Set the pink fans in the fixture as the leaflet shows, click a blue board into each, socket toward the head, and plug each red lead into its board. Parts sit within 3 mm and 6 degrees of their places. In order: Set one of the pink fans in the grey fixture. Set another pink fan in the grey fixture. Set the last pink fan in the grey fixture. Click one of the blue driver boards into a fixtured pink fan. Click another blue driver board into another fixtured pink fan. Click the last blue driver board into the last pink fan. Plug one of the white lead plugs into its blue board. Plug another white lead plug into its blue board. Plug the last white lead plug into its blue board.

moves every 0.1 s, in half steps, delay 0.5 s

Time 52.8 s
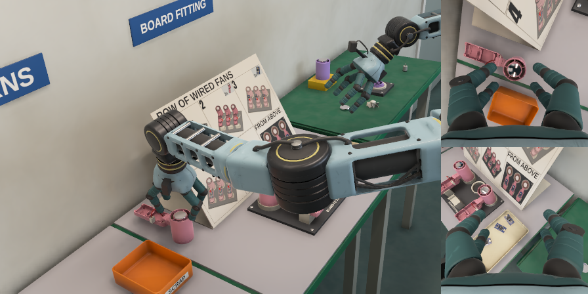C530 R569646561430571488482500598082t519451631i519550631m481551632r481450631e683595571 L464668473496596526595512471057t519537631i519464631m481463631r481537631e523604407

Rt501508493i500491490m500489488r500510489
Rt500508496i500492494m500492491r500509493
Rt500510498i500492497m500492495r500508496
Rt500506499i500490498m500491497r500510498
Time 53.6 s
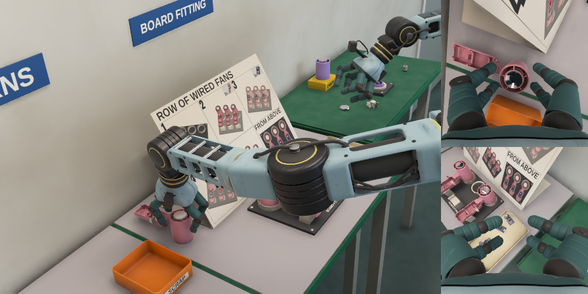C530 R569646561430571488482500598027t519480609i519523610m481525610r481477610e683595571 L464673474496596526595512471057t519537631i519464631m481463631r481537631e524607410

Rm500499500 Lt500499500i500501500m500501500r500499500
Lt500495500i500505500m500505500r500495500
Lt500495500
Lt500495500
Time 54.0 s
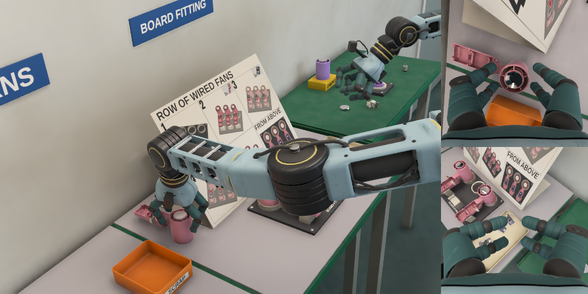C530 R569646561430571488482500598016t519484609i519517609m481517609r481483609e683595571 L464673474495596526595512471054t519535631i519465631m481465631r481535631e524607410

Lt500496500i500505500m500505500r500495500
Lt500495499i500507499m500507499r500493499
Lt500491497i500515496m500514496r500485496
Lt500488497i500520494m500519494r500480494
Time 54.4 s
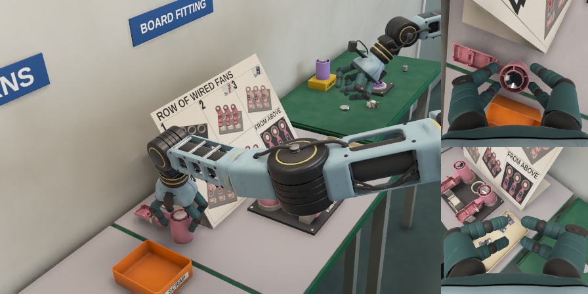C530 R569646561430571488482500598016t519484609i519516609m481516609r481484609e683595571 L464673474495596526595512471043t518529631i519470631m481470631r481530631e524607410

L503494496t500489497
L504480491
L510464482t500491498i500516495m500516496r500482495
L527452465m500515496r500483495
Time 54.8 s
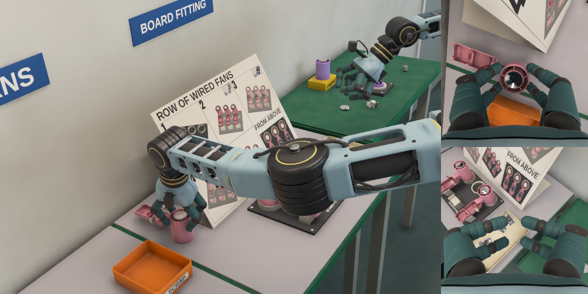C530 R569646561430571488482500598016t519484609i519516609m481516609r481484609e683595571 L464673474496596526595512471034t518525630i519475631m481475631r481526631e524607410

R502498498 L550446451500496500500t500492498i500515495m500514496r500484495
L573440447500484500500i500514496m500513496r500485496
L583432461500468500500t500493498
L577422493500448500500i500513496e511462441
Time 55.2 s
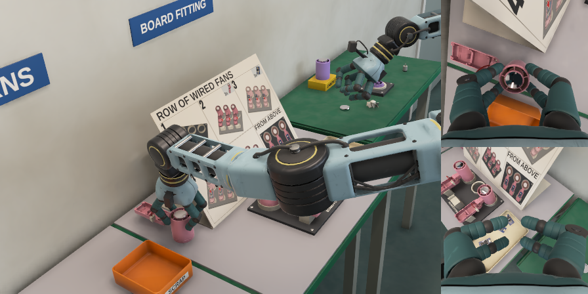C530 R569646561430571488482500598016t519484609i519516609m481516609r481484609e683595571 L465670473495596526595512471032t519524630i519476631m481476630r481525631e524605407

L563420520498434498500m500512496r500486496
L554434539498426498500
L548452546498424498500
L546468548500422500500i500514496m500513496r500484495
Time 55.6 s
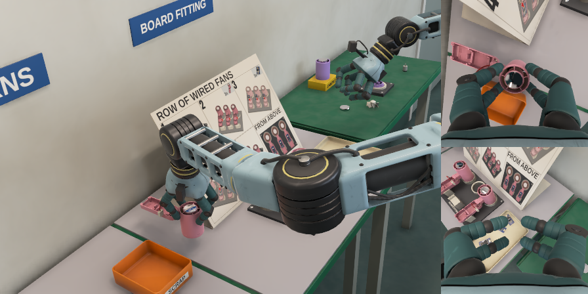C530 R569646561430571488482500598016t519484609i519516609m481516609r481484609e683595571 L475660465492596526597513479032t519524630i519476631m481476631r481526631e526601390

L546476546500422500500
L546482546500422500500
L544486545500422500500
L544490547500424500500
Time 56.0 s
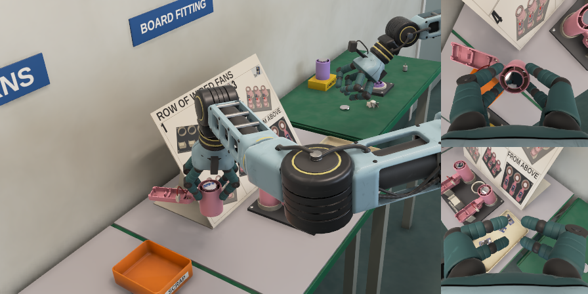C530 R569646561430571488482500598016t519484609i519516609m481516609r481484609e683595571 L485648470483596520597513521032t519524630i519475631m481476630r481526631e525596389

L544492547500424500500
L544494547500422498500
L544496545500422500500
L544498545500422500500
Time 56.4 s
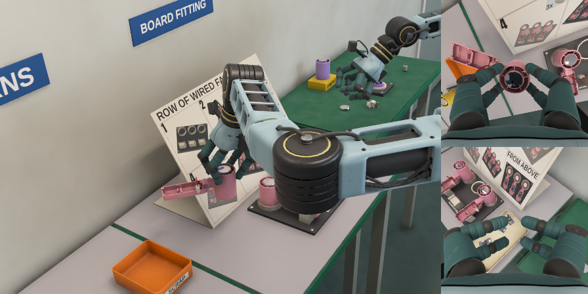C530 R569646561430571488482500598016t519484609i519516609m481516609r481484609e683595571 L493644479475597508573513567032t519524630i519476631m481476630r481526631e523594398

L544500545500424500500
L544500547500422500500
L544502545500422500500
L544504545502422500500e520500573
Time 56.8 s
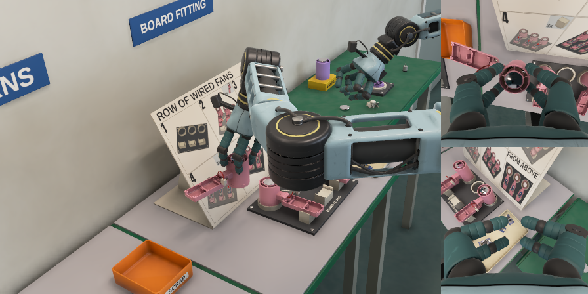C530 R569646561430571488482500598016t519484609i519516609m481516609r481484609e683595571 L500644486475597497540513591032t519524630i519476631m481476630r481526631e522594412

L542506545502424500500e523486572
L540506545502424500500
L543510543502424500500
L543514543502422500500e531498563
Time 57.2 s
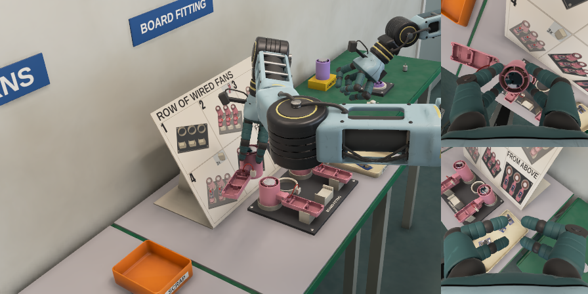C530 R569646561430571488482500598016t519484609i519516609m481516609r481484609e683595571 L508644495479597486493513599032t519524630i519476631m481476630r481526631e525595426

L543522543502422500500e532498563
L540536545502424500500
L539552542502426500500
L536568536502434500500
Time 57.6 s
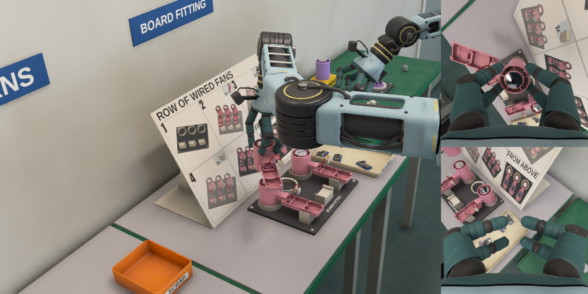C530 R569646561430571488482500598016t519484609i519516609m481516609r481484609e683595571 L516646504489597478444513582032t519524630i519476631m481476630r481526631e529594438

L530574526502448500500
L519566516502468500500
L509550506502484500500
hold
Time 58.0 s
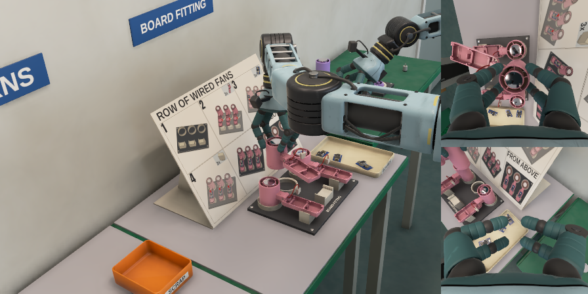C530 R569646561430571488482500598016t519484609i519516609m481516609r481484609e683595571 L523652511499597476416512553032t519524630i519476631m481476630r481526631e535595449

L500510498
Lt499492498i501515495m501514496r501484495
hold
hold
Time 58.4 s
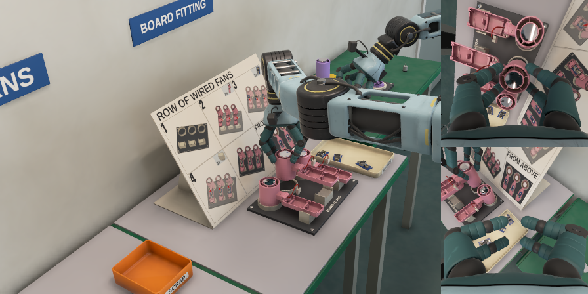C530 R569646561430571488482500598016t519484609i519516609m481516609r481484609e683595571 L527664515505597476406512531032t519524630i519476631m481476630r481526631e540601453

hold
hold
hold
hold
L501498494i501515496m501514496r501483495
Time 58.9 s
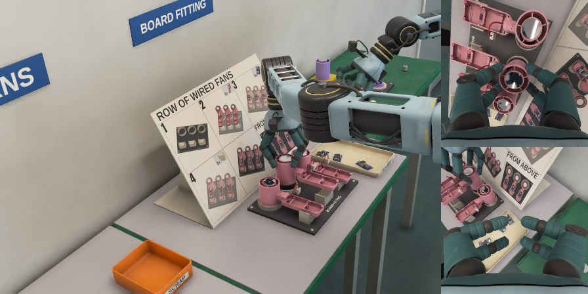C530 R569646561430571488482500598016t519484609i519516609m481516609r481484609e683595571 L527665515505597477406512530032t518524630i519476630m481476630r481526631e540602453

Li501515496m501514496r501483495
L501498494i501515496m501514496r501483495
Li501515495m501514496r501483495
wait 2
L501504496500498500500
L501512494500496502500
L501518494
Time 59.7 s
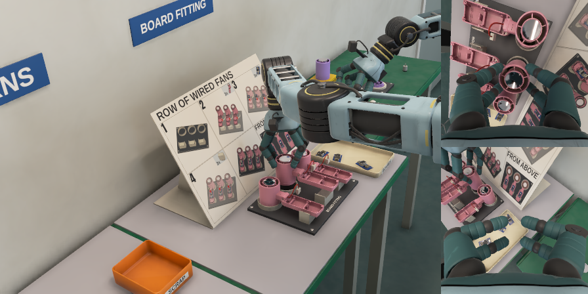C530 R569646561430571488482500598016t519484609i519516609m481516609r481484609e683595571 L527665515505597477406512530032t518524630i519476630m481476630r481525631e539602453

L501520496
L501520496
L501518496
L503512496
hold
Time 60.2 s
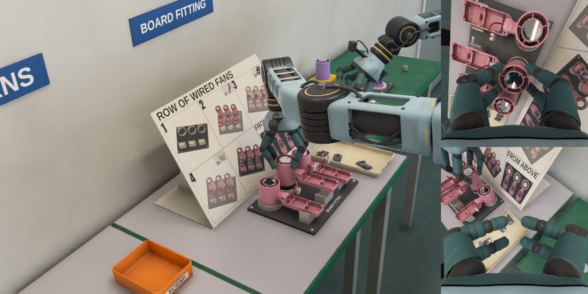C530 R569646561430571488482500598016t519484609i519516609m481516609r481484609e683595571 L527667515505597477405512529032t518524630i519476630m481476630r481525631e540603453

hold
hold
Lt500494499i501511497m501511497r501487496
Lt500498500i500504499m500504499r500496499
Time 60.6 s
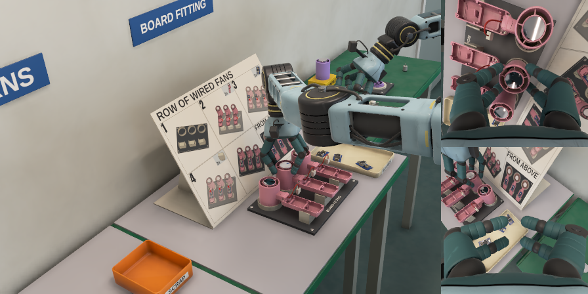C530 R569646561430571488482500598016t519484609i519516609m481516609r481484609e683595571 L527670515505597477405511529032t518524630i519476630m481476630r481525631e540605453

Lt500501500i500499500m500499500r500501500
Lt500503500i500497500m500497500r500503500
Lt500505500i500495500m500495500r500505500
Lt500511500i500489500m500489500r500510500
hold
Lt500506500i500494500r500505500
hold
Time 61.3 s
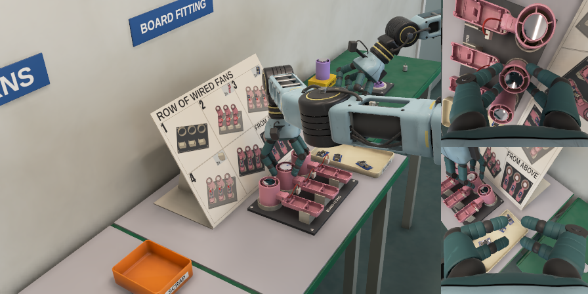C530 R569646561430571488482500598016t519484609i519516609m481516609r481484609e683595571 L527671515505597477405511529035t519526630i519474631m481474630r481527631e540605453

hold
L500496498
R499504496501494494500 L500484500
R499512494502484488500 L500464502500502500500m500500501
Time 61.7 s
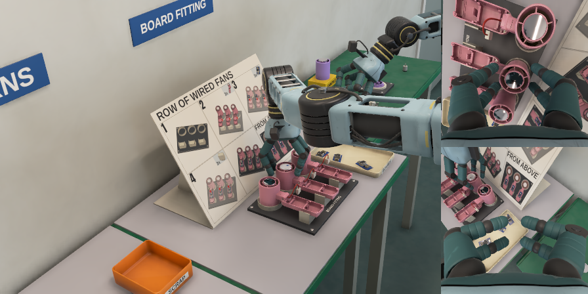C530 R569646561430571488482500598016t519484609i519516609m481516609r481484609e683595571 L527671515505597477405511529055t519536630i519465631m481465631r481536631e540605453

R498522491506472479500 L496436499500510502500
R496532489510462471500 L494416491498520502500
R495540485515454464500 L490420469493540505500
R493544482520446459500 L486438448488560508500
R494548480525442458500 L482462433486574511500
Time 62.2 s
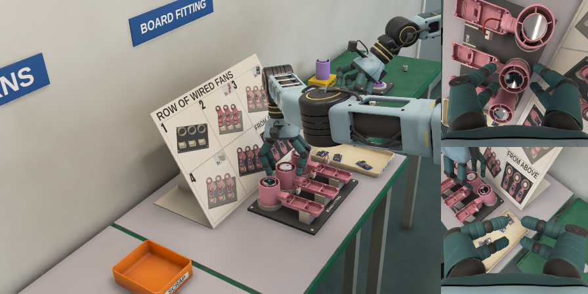C530 R569647561432572486480500598016t519484609i519516609m481516609r481484609e681594572 L527669515505597477405511529056t519537631i519464631m481463630r481536631e540604453

R494548478528442459500e381464515 L482476427487578514500
R494550478534442462500 L482484423489578516500
R494550480537442465500 L484488424489578516500
R496550479539442469500 L484490424491578517500
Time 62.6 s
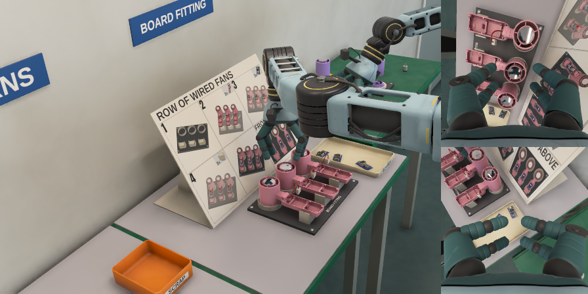C530 R569653560450584477458500591016t519484609i519516609m481516609r481484609e668590577 L525656513498597475411510543056t519537631i519464631m481463631r481536631e536597450

R496552479540442473500 L482492423493580517500
R498558479539448479500 L482492423497580518500
R498560481536456485500 L482492423499578518500
R499556485524470490500e445530487 L482494423501578516500
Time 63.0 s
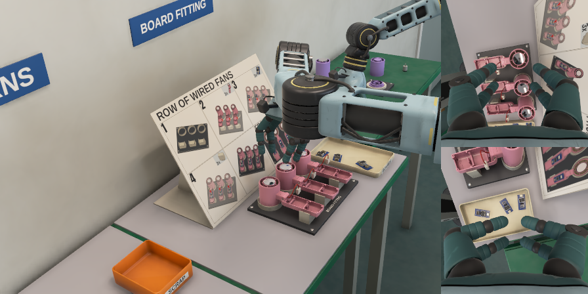C530 R568663556481596480428500570016t519484609i519516609m481516609r481484609e648584579 L521652501477594474439507579056t519537631i519464631m481463631r481536631e528592437

R500548492e465530491 L482494423503578517500
R500530498504494499500e486524497 L482494425505578515500
R502514498 L482494425507578516500
R502502498 L482492423509578514500
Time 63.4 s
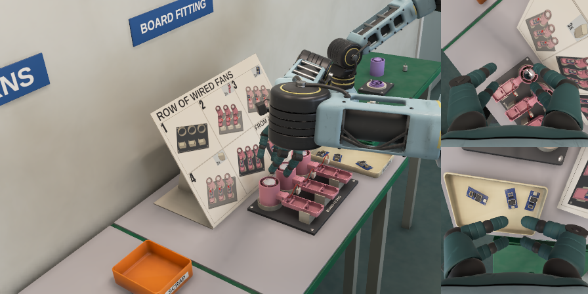C530 R568673554500600500409500541016t519484609i519516609m481516609r481484609e630584576 L517650488456589488483505598056t519537631i519464631m481463631r481536631e523588419

L482492423512578512500
L480492423512578512500
L478492426514578511500
L479492431515572509500
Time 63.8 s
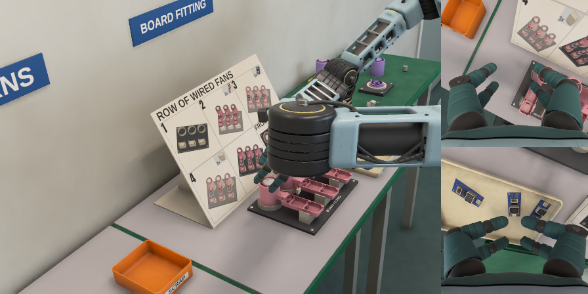C530 R567680553504600508405501532016t519484609i519516609m481516609r481484609e626588575 L513649475447584514530503595056t519537631i519464631m481463631r481536631e525586392

L481492439515564507500
L484490454513550507500
L488492469509536504500
L493494484506520503500
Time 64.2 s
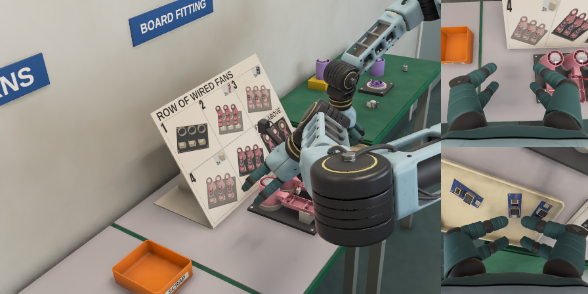C530 R567681552503600509405500532016t519484609i519516609m481516609r481484609e626588575 L510648463455578544571501571057t519537631i519464631m481463631r481536631e541591361

hold
hold
hold
hold
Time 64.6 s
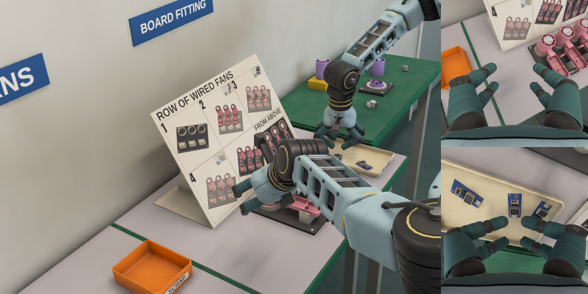C530 R567681552503600509405500532016t519484609i519516609m481516609r481484609e626588575 L507646453472572563591500541057t519537631i519464631m481463631r481536631e555594350

hold
hold
hold
hold
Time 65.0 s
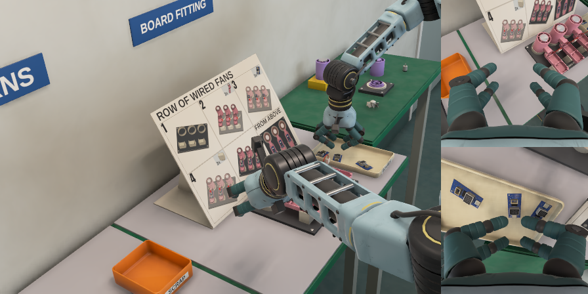C530 R567681552503600509405500532016t519484609i519516609m481516609r481484609e626588575 L506646452475571566594500535057t519537631i519464631m481463631r481536631e556595349

R502498502 L504500503
hold
hold
R502500500
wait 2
R502512500 Lt500488501i500512501m500512500r500488501
R502524500
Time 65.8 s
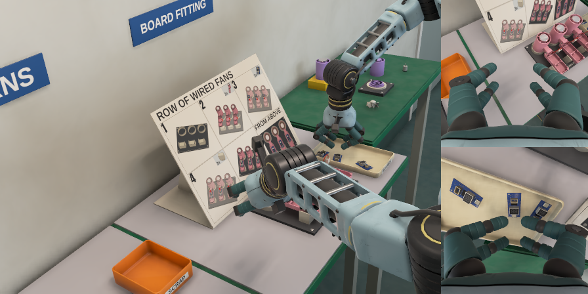C530 R567681553503600509405500532016t519484609i519516609m481516609r481484609e626588575 L506646452475571566594500535057t519537631i519464631m481463631r481536631e556594350

R502532498500500502500 Lt500488500i500512500m500512499r500488500
R502530498 Lt500491500i500509500m500509500r500491500
R502520498 Lt500495499i500507498m500507498r500493498
Lt500496500i500504500m500504500r500495500
Lt500498499i500503499m500503499r500497499
R502500500 Lt500494498i500509497m500509497r500490497
